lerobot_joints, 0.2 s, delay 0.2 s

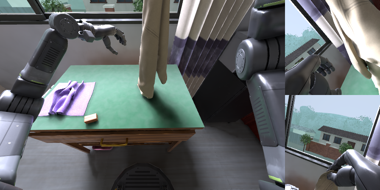R joints 116 12 -29 74 48 -87 42, 604 -48 717, 44 51 -74, 84 5 53, 0, tips 15 42 125, 23 51 126, 8 53 126, -12 47 122, -28 49 109. L joints 86 34 -44 83 78 -60 -7, 670 117 419, 34 -34 -88, -62 62 -48, 47, tips 15 -16 124, 21 -78 125, 4 -78 125, -13 -79 122, -27 -81 109. Torso joints 170. Base. Head 0 39. Camera 171 0 632, 65 0 -76, 0 -100 0
{"right_j1.pos": 115.7, "right_j2.pos": 11.6, "right_j3.pos": -29.2, "right_j4.pos": 73.5, "right_j5.pos": 47.8, "right_j6.pos": -87.2, "right_j7.pos": 42.2, "right_grip.pos": 0, "right_thumb_x.pos": 15.2, "right_thumb_y.pos": 41.7, "right_thumb_z.pos": 124.9, "right_index_x.pos": 22.6, "right_index_y.pos": 51.2, "right_index_z.pos": 126.0, "right_middle_x.pos": 7.8, "right_middle_y.pos": 52.8, "right_middle_z.pos": 126.1, "right_ring_x.pos": -12.3, "right_ring_y.pos": 47.2, "right_ring_z.pos": 121.9, "right_little_x.pos": -27.6, "right_little_y.pos": 49.0, "right_little_z.pos": 109.5, "left_j1.pos": 86.4, "left_j2.pos": 34.4, "left_j3.pos": -43.9, "left_j4.pos": 83.3, "left_j5.pos": 77.9, "left_j6.pos": -59.7, "left_j7.pos": -6.7, "left_grip.pos": 49, "left_thumb_x.pos": 14.8, "left_thumb_y.pos": -15.9, "left_thumb_z.pos": 124.5, "left_index_x.pos": 21.1, "left_index_y.pos": -77.9, "left_index_z.pos": 125.2, "left_middle_x.pos": 4.1, "left_middle_y.pos": -78.3, "left_middle_z.pos": 125.3, "left_ring_x.pos": -12.6, "left_ring_y.pos": -78.6, "left_ring_z.pos": 121.7, "left_little_x.pos": -27.5, "left_little_y.pos": -80.8, "left_little_z.pos": 109.2, "t1.pos": 170.3, "forward.pos": 0.0, "left.pos": 0.0, "turn_left.pos": 0.0, "pan.pos": 0.0, "tilt.pos": 39.0}

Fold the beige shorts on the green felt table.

{"right_j1.pos": 115.8, "right_j2.pos": 11.6, "right_j3.pos": -29.1, "right_j4.pos": 73.4, "right_j5.pos": 47.8, "right_j6.pos": -87.2, "right_j7.pos": 42.1, "right_grip.pos": 0, "right_thumb_x.pos": 21.7, "right_thumb_y.pos": 87.4, "right_thumb_z.pos": 95.9, "right_index_x.pos": 17.4, "right_index_y.pos": 23.6, "right_index_z.pos": 111.1, "right_middle_x.pos": 4.7, "right_middle_y.pos": 38.0, "right_middle_z.pos": 117.7, "right_ring_x.pos": -12.3, "right_ring_y.pos": 47.1, "right_ring_z.pos": 121.8, "right_little_x.pos": -27.7, "right_little_y.pos": 49.0, "right_little_z.pos": 109.5, "left_j1.pos": 83.4, "left_j2.pos": 44.0, "left_j3.pos": -39.0, "left_j4.pos": 91.4, "left_j5.pos": 84.3, "left_j6.pos": -62.8, "left_j7.pos": -7.8, "left_grip.pos": 63, "left_thumb_x.pos": 14.8, "left_thumb_y.pos": -9.2, "left_thumb_z.pos": 124.4, "left_index_x.pos": 21.1, "left_index_y.pos": -84.3, "left_index_z.pos": 125.2, "left_middle_x.pos": 4.1, "left_middle_y.pos": -84.6, "left_middle_z.pos": 125.2, "left_ring_x.pos": -12.6, "left_ring_y.pos": -84.8, "left_ring_z.pos": 121.6, "left_little_x.pos": -27.4, "left_little_y.pos": -86.8, "left_little_z.pos": 109.0, "t1.pos": 170.3, "forward.pos": -0.2, "left.pos": 0.0, "turn_left.pos": 0.0, "pan.pos": 0.0, "tilt.pos": 38.9}
